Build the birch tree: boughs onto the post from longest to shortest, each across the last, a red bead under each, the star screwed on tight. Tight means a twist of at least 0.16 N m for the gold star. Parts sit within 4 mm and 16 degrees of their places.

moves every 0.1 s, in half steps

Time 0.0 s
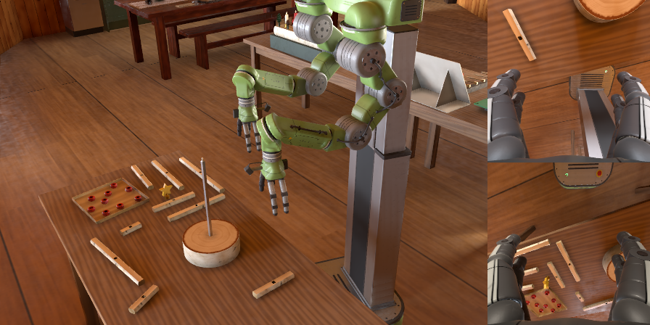C529 R494712683500600500524500403126t518426647i518574647m482574647r482426647e559670720 L512721595500600500476500597126t518574647i518426647m482426647r482574647e581680623

R502500501 L502498501
R498502504499502502500t500506500i500494500m500494500r500506500 L503500504
R491506509498504504500t500512500i500489500m500489500r500511500 L504502509
R476512519499508506500t500511500i500489500m500489500r500511500 L505502512
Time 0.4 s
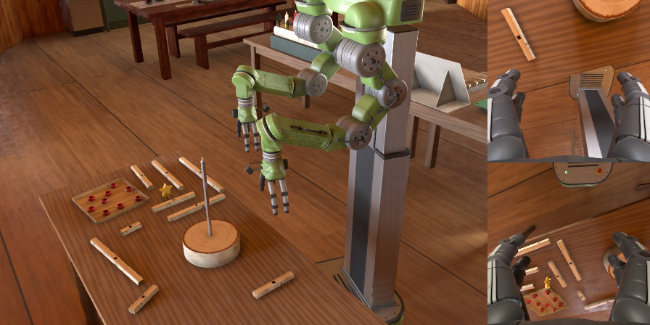C529 R493713684498600499522500403114t518435647i518565647m482565647r482435647e559671720 L513722596500600500476500597126t518574647i518426647m482426647r482574647e581680624

R459522530499512511500t500509499i500489499m500489499r500510499 L504502514
R444532540497516514500t500506500i500489500m500489500r500511500 L506502519e513492505
R433540548498522517500t500505500i500489500m500489500r500511500e497524501 L510506528e520490509
R425544555499524520500t500505500i500488500m500488500r500512500 L513508534e525490509
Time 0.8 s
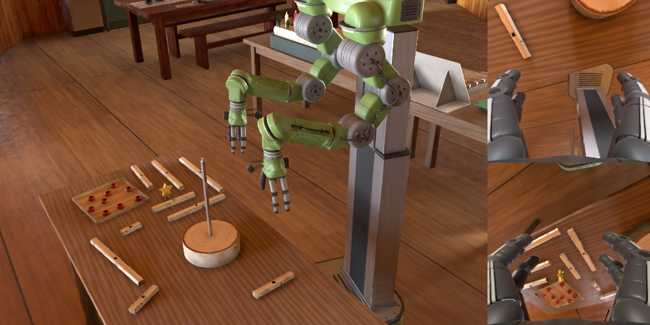C529 R480720693489599499510500400093t518443647i518552647m482552647r482448647e558676720 L514723600500600500476500597126t518574647i518426647m482426647r482574647e584679625

R422546556499524522500t500507500i500489500m500489500r500511500e496516500 L514508537e525496509
R421544555501524523500t500508500i500489500m500489500r500511500 L518510539
R421544555501526523500t500509500i500488500m500488500r500512500 L526510541
R421546555501526523500t500509500i500488500m500488500r500512500 L531514544
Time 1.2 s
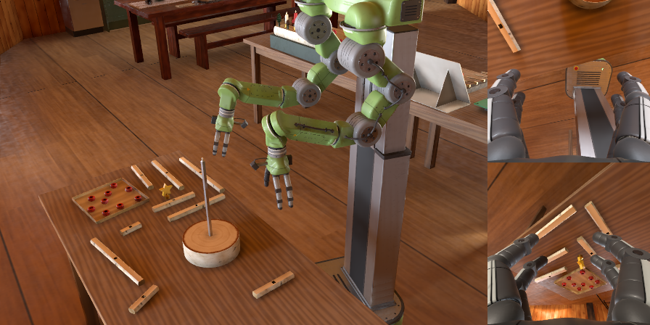C529 R463729704475597502492500400069t518453647i518538647m482538647r482461647e554680719 L518725608500600500476500597126t518574647i518426647m482426647r482574647e590679626

R421544555501524523500t500509500i500488500m500488500r500512500 L532514542
R421544553504524522500t500508500i500494500m500494500r500510500 L536514540
R421544553506524523500t500511500i500495500m500495500r500505500 L544514533
R421546553507524522500t500512500i500496500m500496500r500504500 L547514527
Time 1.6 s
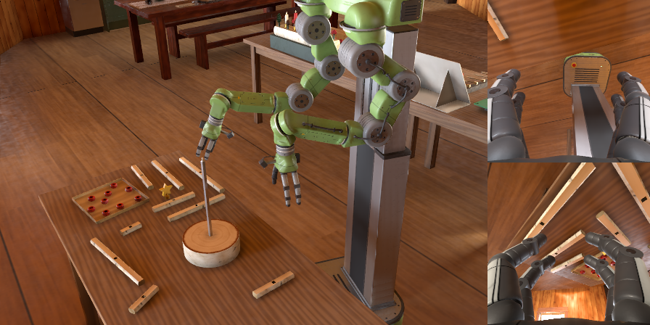C529 R446739716462592510475500403048t518465647i518530647m482530647r482472647e547685719 L525728616500600500476500597126t518574647i518426647m482426647r482574647e599680627

R421546553507526522500t500501499i500497499m500497499r500503499 L548514526
R421544553507526522500t500506499i500486497m500486497r500513497e475508500 L545514522e546508500
R421546553508524523500t500503500i500499500m500499500r500501500 L543512514
R420546552509524521500t500506500i500494499m500494499r500506499 L539508507
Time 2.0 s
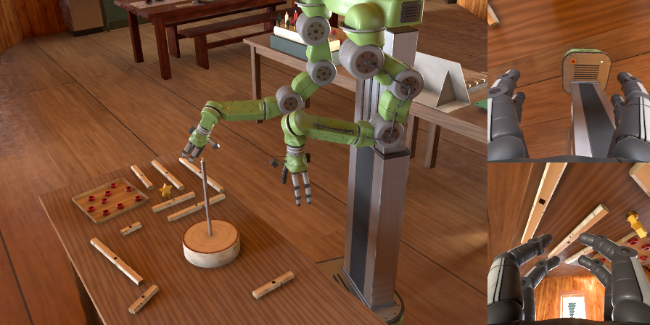C529 R429749727453586522458500409035t518472646i518522646m482522646r482478646e537687719 L534731620500600500476500597126t518574647i518426647m482426647r482574647e609681628

R418544551510524519500t500513497i500486496m500486496r500513496 L537508506
R429540548508522518500t500501500i500504501m500504501r500496501 L531508505
R438534539509518516500 L523506503
R455524528507514513500 L517502502
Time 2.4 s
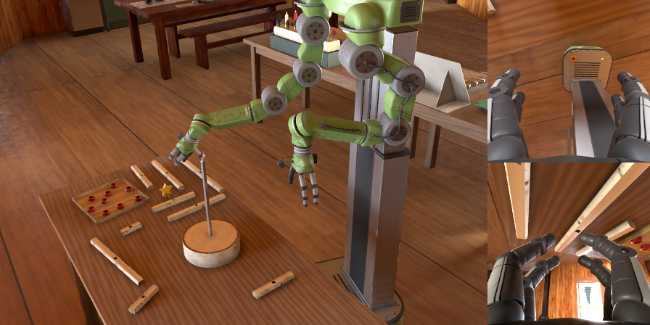C529 R414757737448578534445500416033t518474646i518524646m482524646r482477646e522686719 L539732621500600500476500597126t518574647i518426647m482426647r482574647e615680628

R472514519505510507500 L515502501
R487508511 L513502500
R496500503501502503500
hold
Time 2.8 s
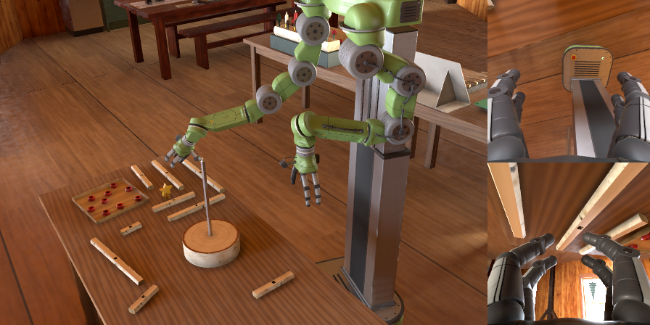C529 R411758739447577537442500418037t518474646i518526647m482526647r482474647e517685719 L541732621500600500476500597126t518574647i518426647m482426647r482574647e618679628

hold
hold
R500500500
B501499502
B505495511
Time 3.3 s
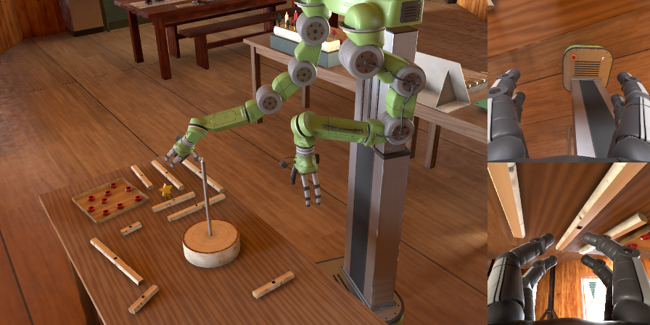C529 R411758738447577537443500418037t518473646i518526647m482526647r482474647e517685719 L541732621500600500476500597126t518574647i518426647m482426647r482574647e617679628

B513488527
B522481545
B528475559
B532472566
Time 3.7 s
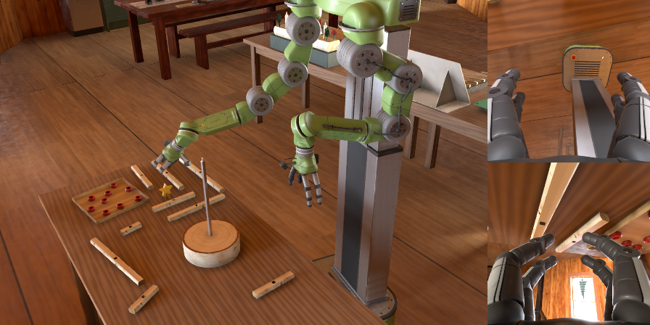C529 R397757722443576531452500412037t518473646i518526647m482526647r482474647e503685715 L540732620500600500465500594126t518574647i518426647m482426647r482574647e614679636

L492500502 B532472565
B529475559
B523480548
B514487531
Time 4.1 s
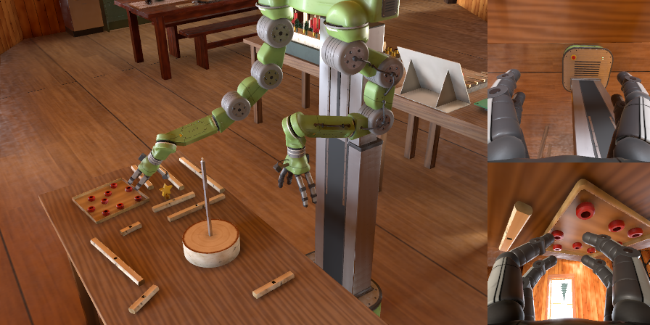C529 R376759696439577521468500405037t518473646i518526647m482526647r482474647e484685706 L534732619501600500449500586126t518574647i518426647m482426647r482574647e606679647

hold
hold
hold
hold
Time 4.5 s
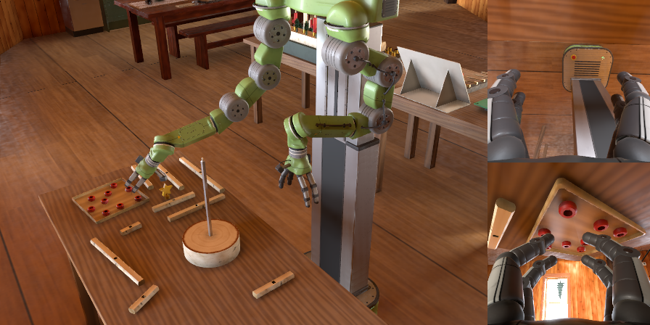C529 R375758691438576519470500405037t518473646i518526647m482526647r482474647e482685705 L535732618500600500447500585126t518574647i518426647m482426647r482574647e605679649

hold
hold
hold
hold
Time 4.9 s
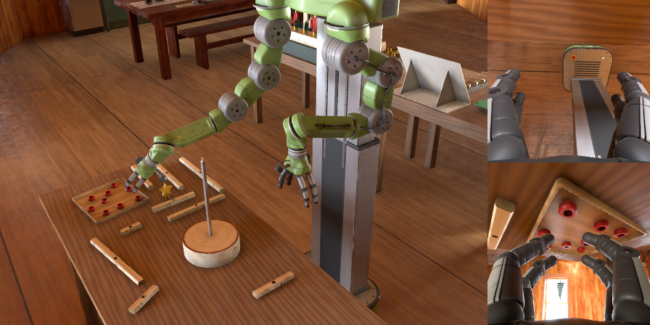C529 R375759692439577519470500405037t518473646i518526647m482526647r482474647e482685705 L534732618500600500448500585126t518574647i518426647m482426647r482574647e605679649

hold
R501498503500494500500t500499500i500501500m500501500r500498500
R497504505500484500500t500498500i500503500m500503500r500497500
R494510511500470500500 L500500500
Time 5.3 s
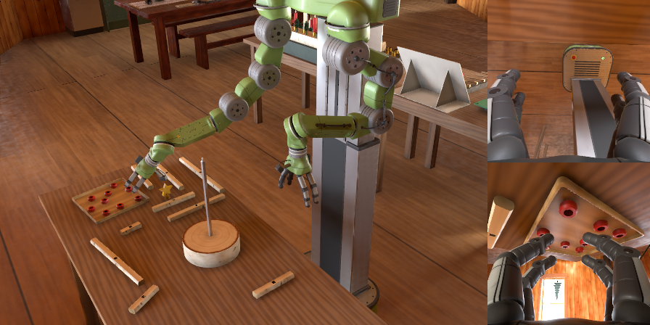C529 R374759692438577516475500403039t518473646i518527647m482527647r482473647e482685706 L535732618500600500448500585126t518574647i518426647m482426647r482574647e605679649

R492512514500458500500
R494510515500456500500t500499500
R495508513499460502500
R499506511499470502500
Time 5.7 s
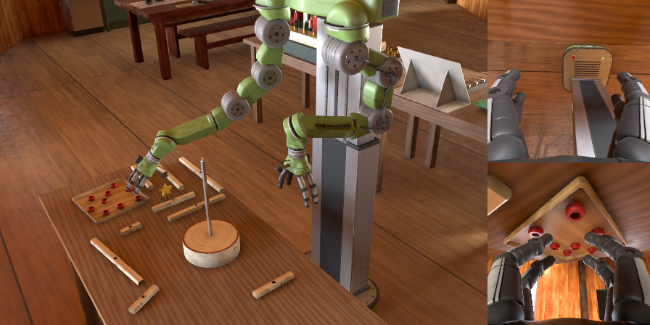C529 R373762694436577498503500400042t518471646i518529647m482529647r482471647e484686711 L534732618500600500448500585126t518574647i518426647m482426647r482574647e605679649

R499500506499482502500
hold
hold
hold
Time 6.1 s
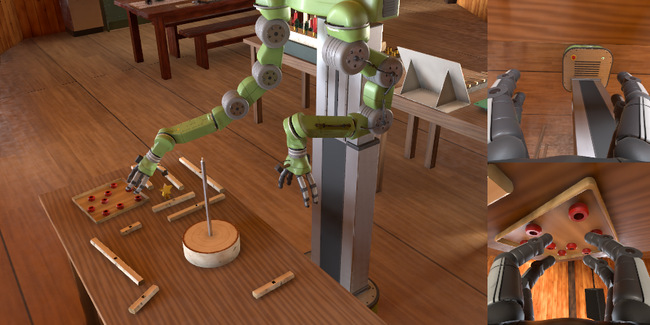C529 R372762695436576493511500401042t518471646i518529647m482529647r482471647e483686712 L534732618500600500448500585126t518574647i518426647m482426647r482574647e605679649

hold
hold
R504496502
hold
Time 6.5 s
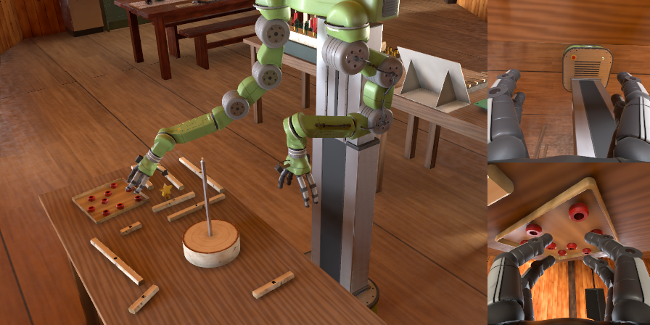C529 R373762695436576493511500401042t518471646i518529647m482529647r482471647e484686712 L534732618500600500448500585126t518574647i518426647m482426647r482574647e605679649

hold
R503498499
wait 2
R503498499500504500500i500498499m500498499r500502499
R504498497500508500500t500505499i500492498m500492498r500508498
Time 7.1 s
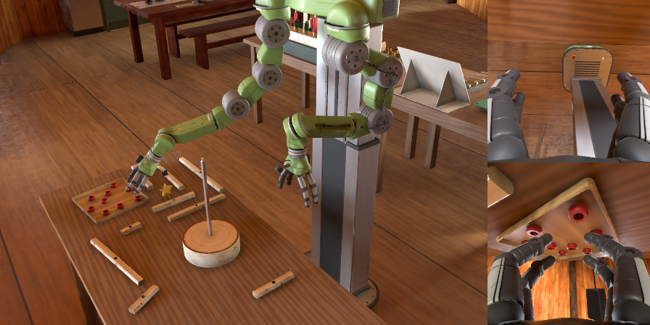C529 R373762694436577494509500400041t518471646i518528646m482528646r482472646e484686712 L534732618500600500448500585126t518574647i518426647m482426647r482574647e605679649

R503498495500516500500t500502500i500498500m500498500r500502500
R502498492500526500500t500504499i500495499m500495499r500505499
R504498488500534500500t500500501i500502501m500502501r500498501
R504496488501538503500
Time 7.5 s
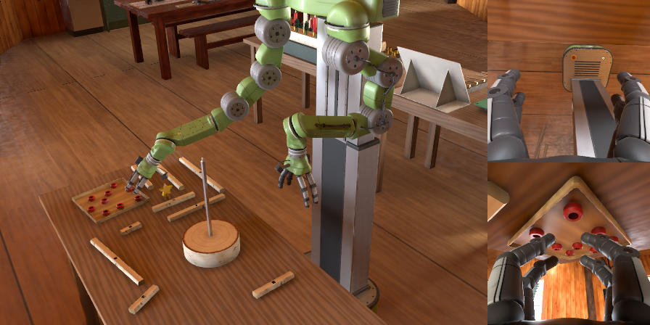C529 R373762693436577506490500400034t518474646i518525646m482525646r482476646e483686709 L534732618500600500448500585126t518574647i518426647m482426647r482574647e605679649

R506498489502536501500t500499501
R505498491500530500500
R504498493500522500500
R504500497500514500500
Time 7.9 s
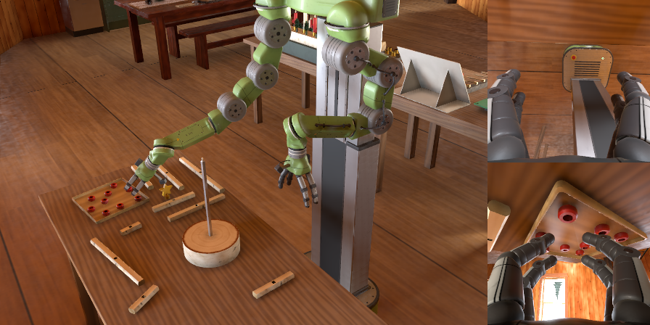C529 R374762692438576519471500404037t518474647i518526647m482526647r482474647e480685705 L534732618500600500448500585126t518574647i518426647m482426647r482574647e605679649

R501496498
hold
hold
hold
R503508499
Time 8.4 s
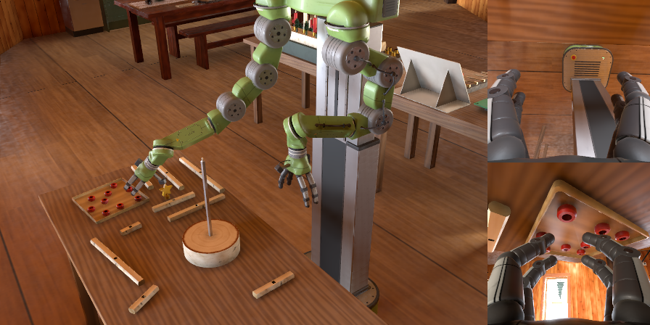C529 R374762691438576519470500405037t518474647i518526647m482526647r482474647e479684704 L534732618500600500448500585126t518574647i518426647m482426647r482574647e605679649

R501520498
R501532498
R501538498
R503534499
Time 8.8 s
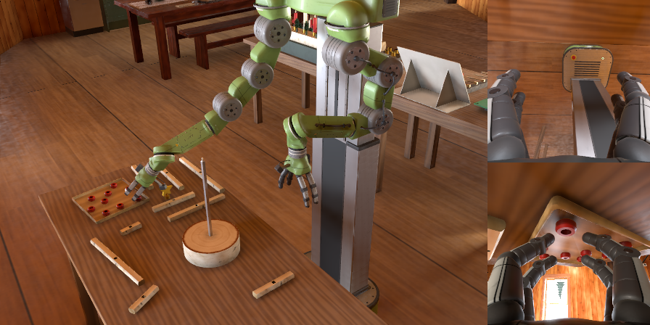C529 R373769691438576520470500405037t518474647i518526647m482526647r482474647e476683702 L534732618500600500448500585126t518574647i518426647m482426647r482574647e605679649

R503522499
R504510500
hold
hold
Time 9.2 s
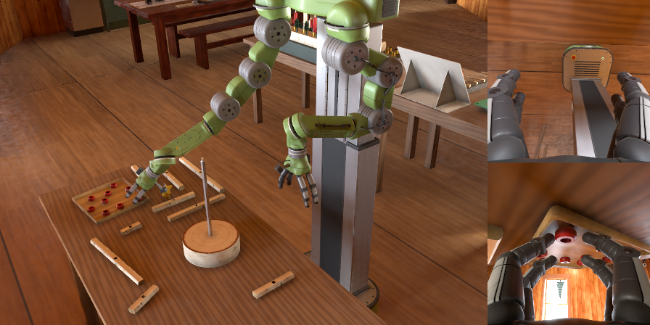C529 R374771691438576519470500405036t518474647i518526647m482526647r482474647e474683702 L534732618500600500448500585126t518574647i518426647m482426647r482574647e605679649

R502500501t500505500i500495500m500495500r500505500
hold
Rt500505500i500495500m500495500r500505500
R502500501t500504499i500494499m500494499r500506499
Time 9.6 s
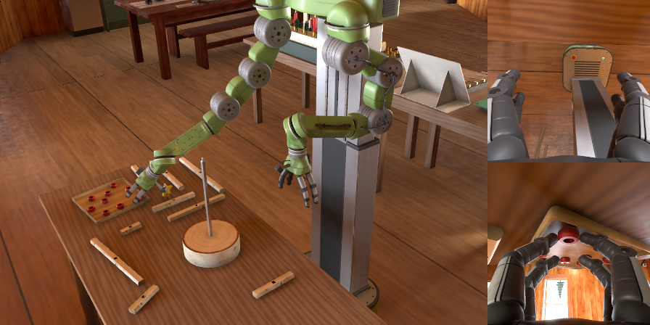C529 R374771691438576519470500405028t518479647i518523647m482522647r482479647e474682702 L534732618500600500448500585126t518574647i518426647m482426647r482574647e605679649

Rt500512496i500484495m500484495r500516495
Rt500509497i500486496m500488496r500512496
Rt500507498i500490497m500495498r500505498
R502498501t500504499i500493498m500504501r500496501
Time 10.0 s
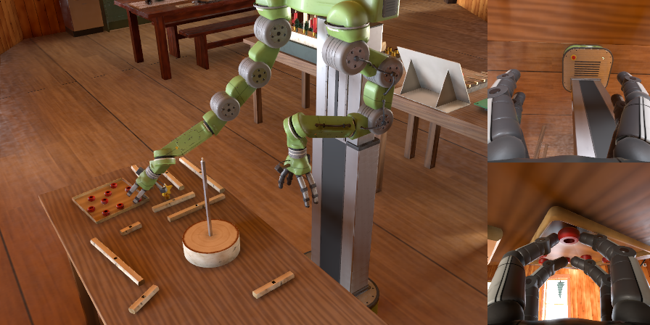C529 R374771691438576519470500405025t518481646i518521646m482510643r482490643e474682702 L534732618500600500448500585126t518574647i518426647m482426647r482574647e605679649

R502488501t500503499i500494498m500506502r500494502
R503474499i500494499
R510450490t500503499i500495499m500503501r500497501
R523432478500498500500t500504499m500501501r500499501
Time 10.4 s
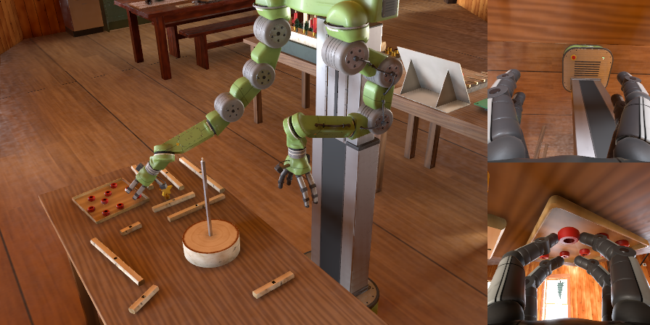C529 R375765690438576519470500405026t518480646i518522647m482516645r482485645e478684703 L534732618500600500448500585126t518574647i518426647m482426647r482574647e605679649

R539418462i500494498
R551414448500496500500
R556412442
R557414440502496501500
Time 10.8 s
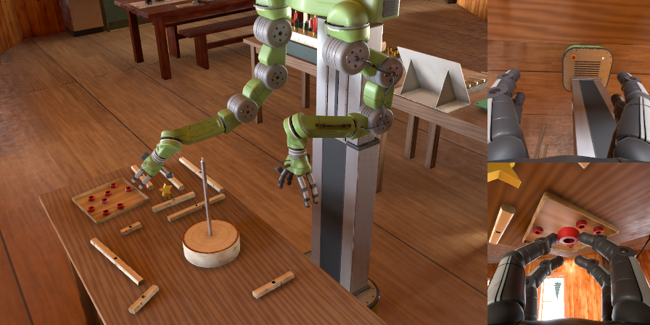C529 R385747679438576517473500404025t518480647i518521646m482516645r482485645e490687704 L535732618500600500448500585126t518574647i518426647m482426647r482574647e605679649

R555414439
R555414441500496500500
R556412442
R558412443500498500500t500503499i500495499r500499500
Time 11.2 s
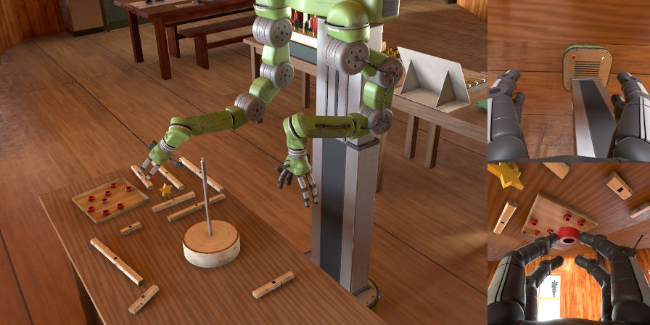C529 R397730667437576516475500403026t518480647i518521646m482516645r482485645e498685703 L534732618500600500448500585126t518574647i518426647m482426647r482574647e605679649

R557412440500498500500m500501500e517474484 Le500502500
R557414440501496498500
R557414440501496498500
R557414440t500504499m500499500r500501500
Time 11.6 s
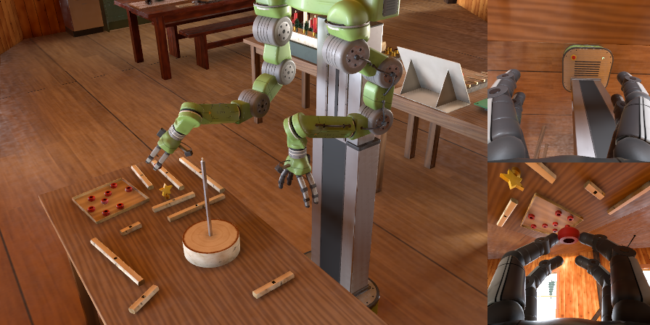C529 R408712655437576514478500402026t518480647i518522647m482517645r482484645e501681700 L535732618500600500448500585126t518574647i518426647m482426647r482574647e605680649

R557412440500498500500i500494498
R557412440500496500500i500493498m500498499r500502499
R560416439i500494498
R561420437501496498500m500501500r500499500
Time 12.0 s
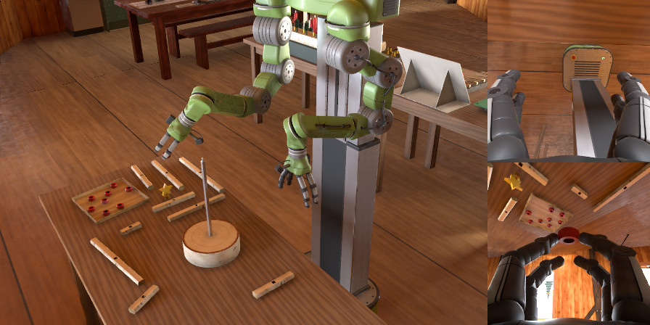C529 R420695642436576512480500402025t518480647i518521646m482515645r482485645e503675694 L535732618500600500448500585126t518574647i518426647m482426647r482574647e605680649

R564424432i500495499
R566428431500496500500
R571436427r500501500
R574444426500496500500i500494498m500499500r500501500
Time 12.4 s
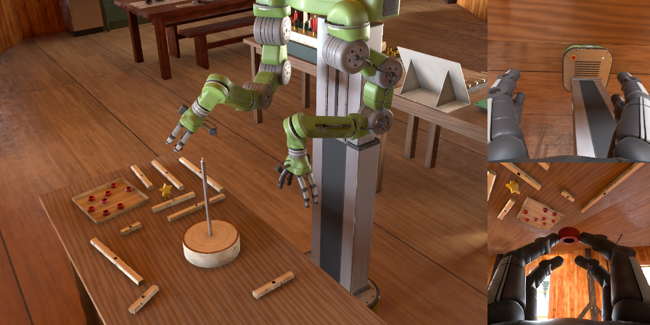C529 R434681627436576511483500401026t518480647i518522647m482516645r482485645e505667685 L535732618500600500448500585126t518574647i518426647m482426647r482574647e605680649

R576454423500496500500
R576466423500496500500
R571480427498496499500i500495499m500501500r500499500
R563492438t500503499
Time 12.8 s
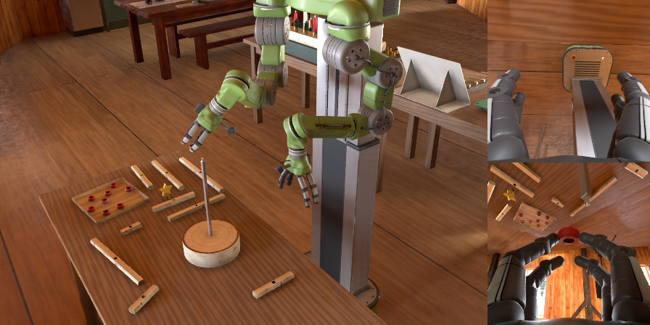C529 R449675611436576509486500401026t518480647i518522647m482516645r482485645e509660674 L535732618500600500448500585126t518574647i518426647m482426647r482574647e605680649

R545500458r500498500
R528500474500498500500
R512498491i500494498r500501500
R504500500t500504499m500499500
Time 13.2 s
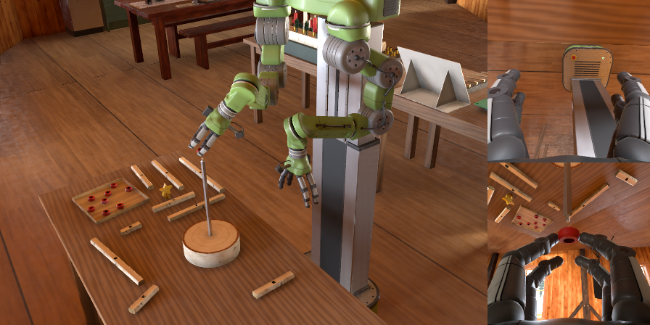C529 R454676606436576509487500401026t518480647i518521647m482517645r482484645e511658670 L535732618500600500448500585126t518574647i518426647m482426647r482574647e605680649

hold
hold
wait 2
R500498504
R499500506
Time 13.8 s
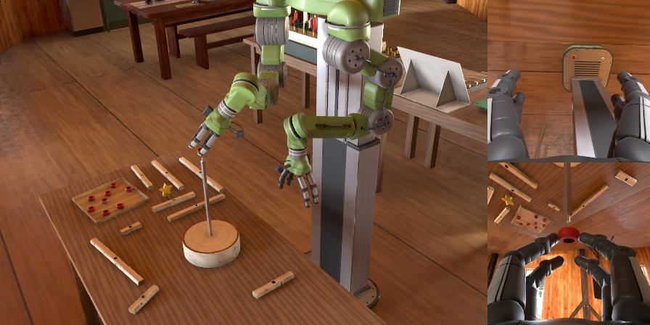C529 R454676606436576509487500401026t518480647i518521646m482516645r482485645e511658670 L535732618500600500448500585126t518574647i518426647m482426647r482574647e605680649

Rt500503499i500495499m500501500r500499500
Ri500496499
R501498503m500502500r500498500
Rm500501500r500499500
R501506503t500504499i500494498m500499500r500501500
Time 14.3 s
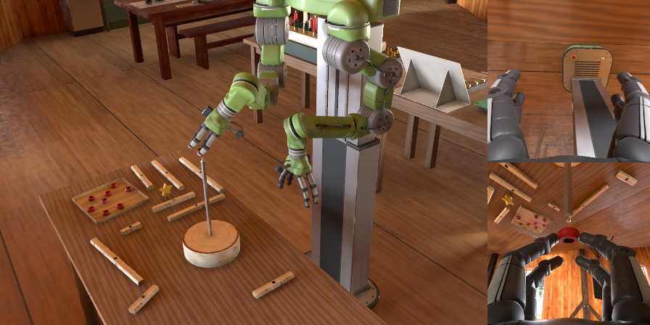C529 R454676606436576509487500401026t518480647i518522647m482517645r482484645e511658670 L535732618500600500448500585126t518574647i518426647m482426647r482574647e605680649

R499514502
R499520502
R501520503498500499500
R502524505
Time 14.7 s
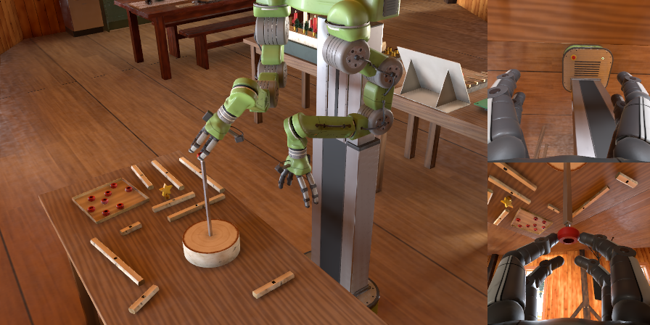C529 R454680606436577508487500401026t518480647i518521646m482516645r482485645e511660670 L535732618500600500448500585126t518574647i518426647m482426647r482574647e605680649

R500522504
R501518503
R501514503
R501508503
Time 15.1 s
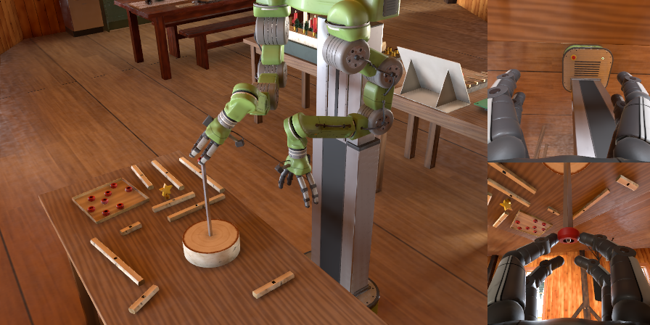C529 R454684606436577508487500401025t518480647i518521646m482516645r482485645e511663671 L535732618500600500448500585126t518574647i518426647m482426647r482574647e605680649

Rt500503499i500496499m500501500r500499500
hold
hold
R501508503t500504499i500495499
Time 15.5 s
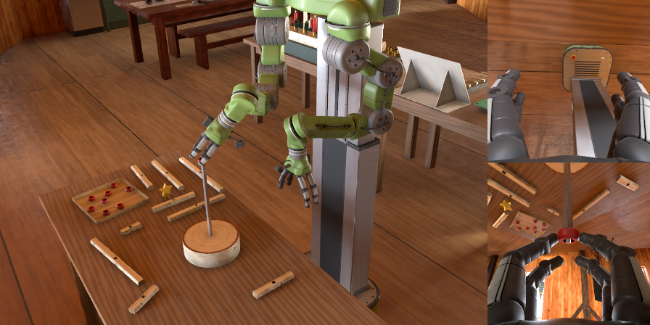C529 R454684606436577508487500401026t518480647i518521646m482516645r482484645e511663671 L535732618500600500448500585126t518574647i518426647m482426647r482574647e605680649

R501522503m500499500r500501500
R501544503
R501562503
R500584504
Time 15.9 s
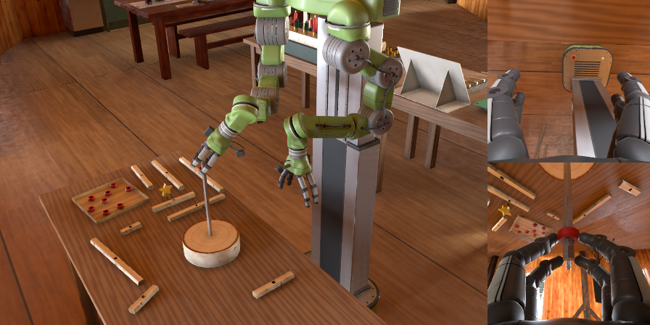C529 R454695606436577509487500401026t518480647i518521647m482516645r482485645e511667672 L535732618500600500448500585126t518574647i518426647m482426647r482574647e605680649

R500598504
R500606504
R501606503t500503499i500496499m500502500r500498500
R501608503
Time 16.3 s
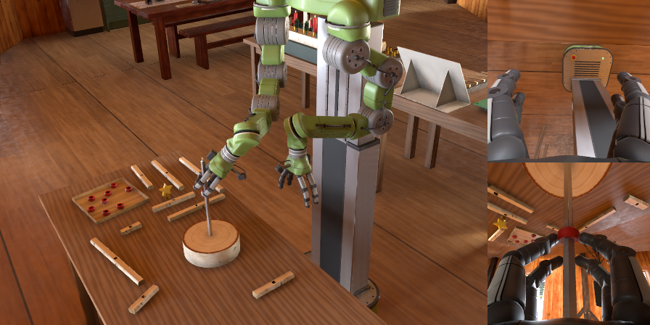C529 R454717606436576509486500401026t518480647i518521647m482516645r482484645e512676675 L535732618500600500448500585126t518574647i518426647m482426647r482574647e605680649

R501608503500498500500t500502499i500497499
R501606503t500503499i500495499
R501606503t500505499i500493498m500497500r500503500
R501604503t500507498i500490497m500494499r500506499
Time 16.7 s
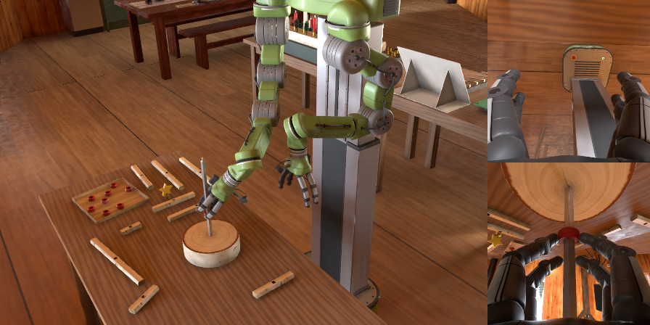C529 R454739606436576509487501401025t518480647i518521646m482516645r482485645e512681675 L535732618500600500448500585126t518574647i518426647m482426647r482574647e605680649

R501598503t500507498i500489497m500494498r500506498
R501582503t500506498i500491497m500497499r500502499
R501562503t500504498i500493498m500502500r500498500
R501542503t500503499i500495499m500504502r500496502
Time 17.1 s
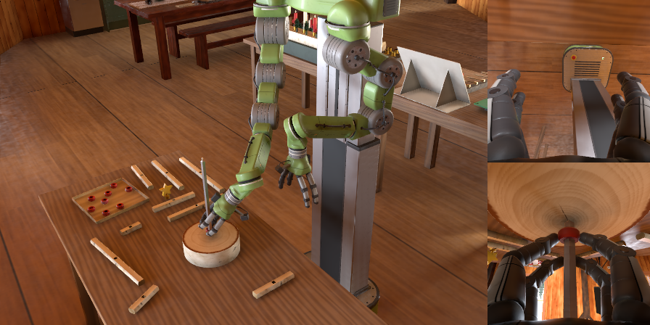C529 R454755606436576509487501401025t518480646i518521646m482513644r482487644e511682672 L535732618500600500448500585126t518574647i518426647m482426647r482574647e605680649

R501526503t500502500i500496499m500505502r500495502
hold
R501502503t500503499
R501500503t500502499i500497499m500502500
Rr500498500
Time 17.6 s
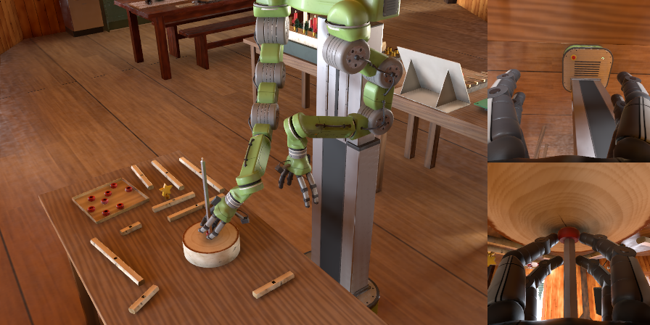C529 R454757606436576508487500401026t518480647i518522646m482518646r482483646e511682671 L535732618500600500448500585126t518574647i518426647m482426647r482574647e605680649

Rt500501500i500498500
Ri500499500m500499500r500499500
R501502503t500499500i500501500m500499500r500501500
Rt500499500m500501500r500499500
Rt500498500i500503500m500502500
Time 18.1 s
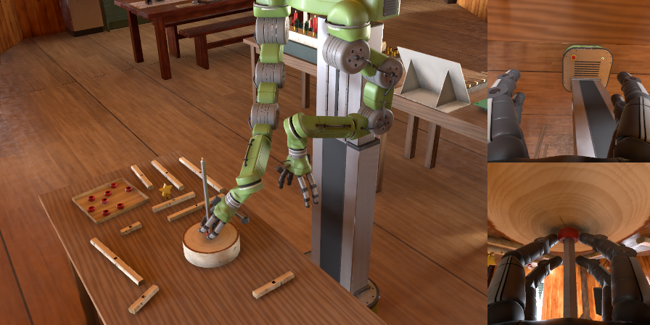C529 R454757606436576508487500401027t518479647i518522646m482518646r482482646e511682671 L535732618500600500448500585126t518574647i518426647m482426647r482574647e605680649

Rt500497500i500503500m500503500r500497500
Rt500493500i500507500m500507500r500493500
Rt500492500i500509501m500508501r500492501
Rt500492500i500510501
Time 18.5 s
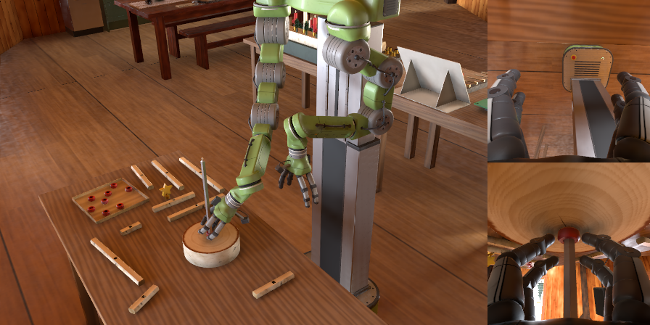C529 R454757606436577508487500401037t518473646i518526646m482525646r482475646e511682671 L535732618500600500448500585126t518574647i518426647m482426647r482574647e605680649

Ri500509501
R502500501r500498500
R509496500t500501500i500503501m500501500
R523490499t500503500i500497500m500496499r500504499
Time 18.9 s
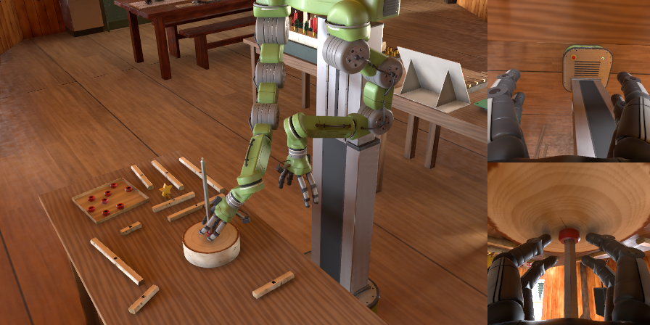C529 R455757606436577508487500401045t518470646i518531646m482527647r482473647e511682672 L535732618500600500448500585126t518574647i518426647m482426647r482574647e605680649

R546478495t500508498i500487498m500489497r500511497
R560468498500498500500t500512497i500480495m500482495r500518495
R541462524500484496500t500500501i500501501m500505501r500496501
R508464557500470491500
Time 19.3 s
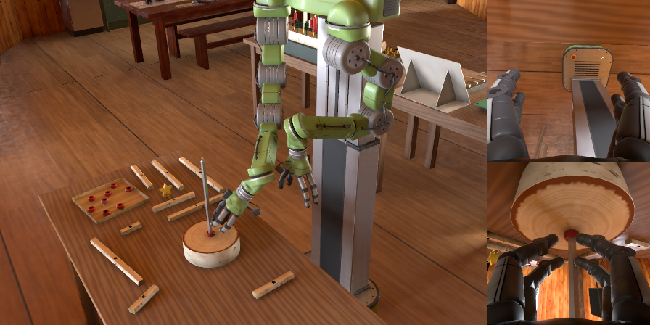C529 R464751608438578504495500400027t518477646i518520645m482519645r482481645e516685678 L535732618500600500448500585126t518574647i518426647m482426647r482574647e605680649

R470476586500460487500
R443486601501454485500
R430496613503450486500m500494499
R432498613503450486500m500488498
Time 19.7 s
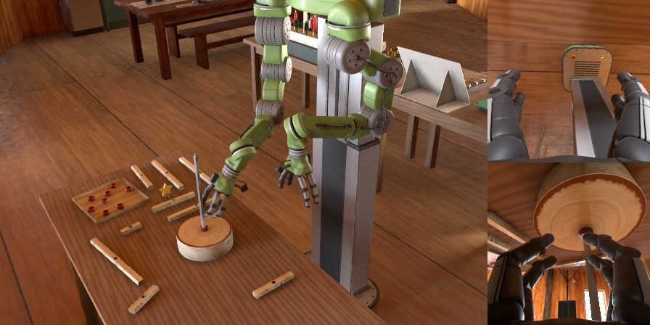C529 R455749627449585485529500404038t518473647i518527647m482539648r482473647e517692705 L535732618500600500448500585126t518574647i518426647m482426647r482574647e605680649

R440502615505450487500m500486498
R446504614507452488500
R456504612507450490500m500497500
R463506612507450490500m500501501
